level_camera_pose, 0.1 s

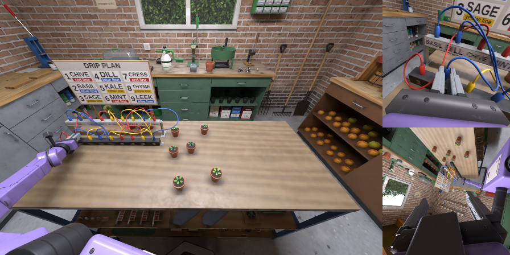R 422 47 72, -65 51 56, -37 44 -82, 94. L -670 535 518, -23 26 94, 97 0 24, 14. Base. Head 15 42. Camera 608, 0 67 74, 100 0 0
R606512268435551556463544418094 L333634380477526594597500524014 B500500500 E500500

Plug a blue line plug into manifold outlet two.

R605512268 L332635380477526594597500524000
